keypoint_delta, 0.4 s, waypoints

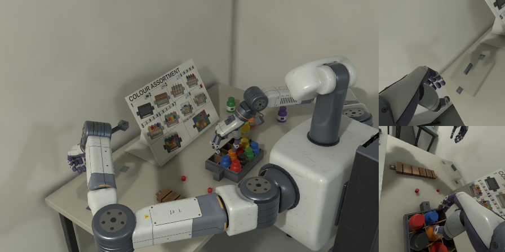R 118 954 1290, -1 100 0, -98 -1 -19, 43, tips 15 17 124, 24 75 126, 6 75 125, -10 42 59, -22 41 53. L -327 861 1069, 0 100 0, 68 0 -73, 30, tips 15 -24 124, 21 -69 126, 4 -69 125, -12 -70 122, -28 -72 109. Base. Camera 1833, -1 55 84, 100 2 0

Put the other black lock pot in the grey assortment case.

R551489647495499471508500532t500501500i500500500m500501500r500499507l501499505 L500500500t500500500i500500500m500501500r500500500l500500500 B500500500
